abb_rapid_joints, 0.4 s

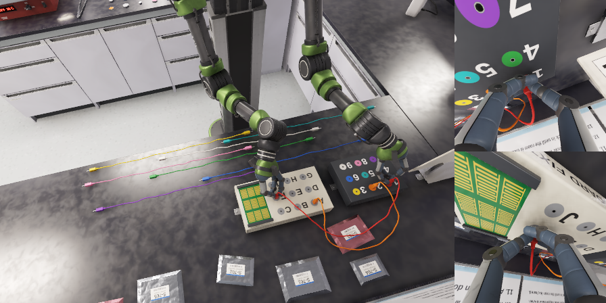R joints -21 17 89 135 69 91, 686 -80 75, 52 14 -84, -50 85 -17, 0, tips 0 -3 143, 12 -2 142, -12 16 147. L joints 4 20 81 132 55 85, 738 344 72, 56 10 -82, 31 89 32, 0, tips 0 5 143, 12 3 142, -12 -16 147. Torso joints 653. Base. Camera 972 -269 920, -51 7 -86, 24 97 -6
T_ROB_R: MoveAbsJ [-20.5,16.5,89.4,134.7,69.5,91.4], vmax, fine, tool0;
T_ROB_R: g_MoveTo 0.0;
T_ROB_R: Set_thumb [0.0,-3.5,143.3];
T_ROB_R: Set_index [11.5,-1.8,142.2];
T_ROB_R: Set_middle [-11.5,16.4,147.2];
T_ROB_L: MoveAbsJ [4.1,20.4,80.7,131.8,54.5,84.9], vmax, fine, tool0;
T_ROB_L: g_MoveTo 0.0;
T_ROB_L: Set_thumb [0.0,4.6,142.9];
T_ROB_L: Set_index [11.5,3.1,142.5];
T_ROB_L: Set_middle [-11.5,-15.6,146.9];
Set_torso [652.8];
Set_base [0.0,0.0,0.0];

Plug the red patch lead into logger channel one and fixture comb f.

T_ROB_R: MoveAbsJ [-20.6,16.5,89.2,134.5,69.3,91.6], vmax, fine, tool0;
T_ROB_R: g_MoveTo 9.3;
T_ROB_R: Set_thumb [0.0,-14.7,143.7];
T_ROB_R: Set_index [11.5,11.2,143.4];
T_ROB_R: Set_middle [-11.5,25.3,146.5];
T_ROB_L: MoveAbsJ [4.1,20.4,80.5,131.5,54.4,85.3], vmax, fine, tool0;
T_ROB_L: g_MoveTo 9.5;
T_ROB_L: Set_thumb [0.0,15.3,143.4];
T_ROB_L: Set_index [11.5,-11.2,144.0];
T_ROB_L: Set_middle [-11.5,-24.4,146.2];
Set_base [0.0,0.1,0.0];
